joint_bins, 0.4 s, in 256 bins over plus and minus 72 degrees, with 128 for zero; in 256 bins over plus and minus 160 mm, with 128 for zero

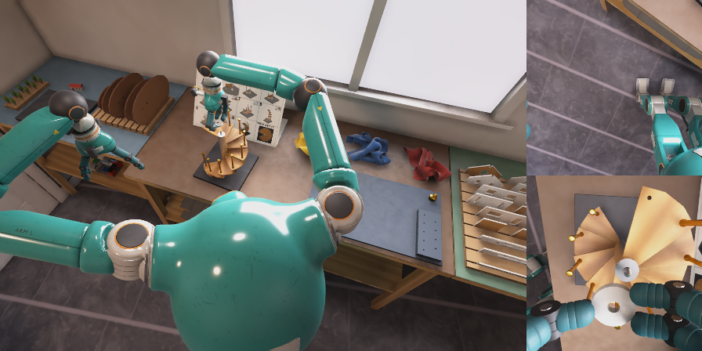R joints 112 31 -76 72 104 -93 95, 501 16 276, 2 2 -100, 87 -49 0, 23, tips 0 -22 129, 12 18 130, -12 19 130. L joints 90 100 -51 123 -63 102 -40, 322 332 326, 0 1 -100, 0 -100 -1, 126, tips 0 75 145, 12 -74 147, -12 -74 147. Torso joints 476. Base. Camera -244 4 992, 56 -11 -82, -20 -98 0

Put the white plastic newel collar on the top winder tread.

128 126 128 126 128 128 127 17 128 128 128 128 128 128 128 128 128 128 128 128 128 128 128 128 255 128 128 128 128 128 128 128 128 128 128 128 128 128
